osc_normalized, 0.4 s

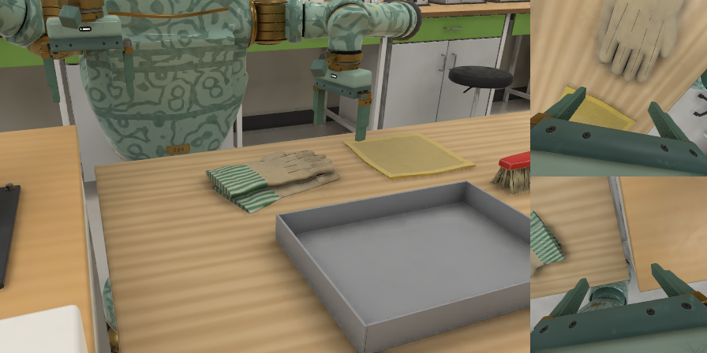R 421 -181 186, 0 0 -100, 0 -100 0, 110. L 456 280 82, 0 0 -100, -96 -28 0, 110. Camera 1294 -195 412, -85 32 -42, 35 94 1

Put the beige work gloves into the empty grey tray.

[0.000, 0.000, 0.000, 0.000, 0.000, 0.000, -1.00, 0.001, -0.006, -0.082, 0.000, 0.000, 0.000, -1.00]
